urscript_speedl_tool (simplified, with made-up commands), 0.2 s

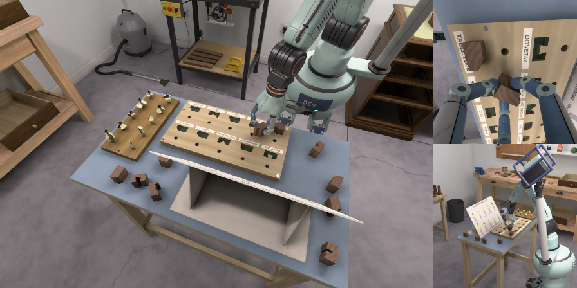R 162 558 507, -8 100 -3, -81 -9 -59, 26, tips 0 -20 145, 19 9 146, -19 10 146. Base. Camera 612, -1 79 61, 100 1 0

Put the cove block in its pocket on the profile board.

speedl(in_tool([-0.193, 0.046, 0.019, -0.11, 0.03, 1.65]), a=5)
rq_move(236)
set_thumb([0.000, 0.000, 0.000])
set_index([0.000, 0.000, 0.000])
set_middle([0.000, 0.000, 0.000])
set_base([0.000, 0.000, 0.00])
